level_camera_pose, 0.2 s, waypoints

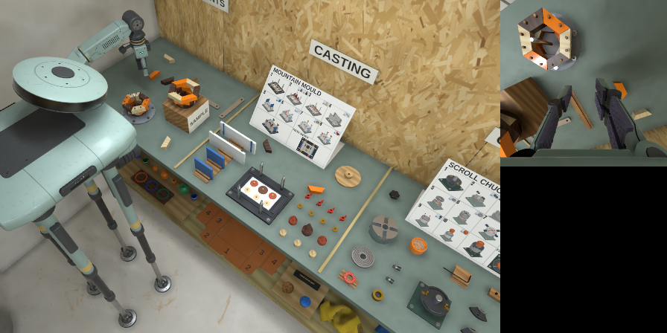R -438 1147 1386, 0 100 0, -43 0 90, 40. Base. Camera 1318, 4 81 59, 100 -5 0
R390787597500600500457500590040 B500500500

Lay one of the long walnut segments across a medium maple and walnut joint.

R401793610500600501456500590040
